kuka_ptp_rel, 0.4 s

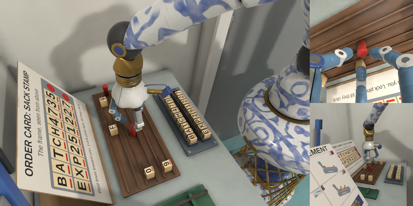R joints -13 40 -42 99 32 53 -75, 517 -144 83, 1 -1 -100, 84 55 0, 31, tips 0 -24 147, 20 12 147, -20 11 147. Torso joints 550. Base. Camera 627 233 568, -29 -62 -73, -91 42 1

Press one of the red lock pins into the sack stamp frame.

PTP_REL {A1 0.25, A2 0.77, A3 0.42, A4 -0.25, A5 0.27, A6 -0.30, A7 0.14}
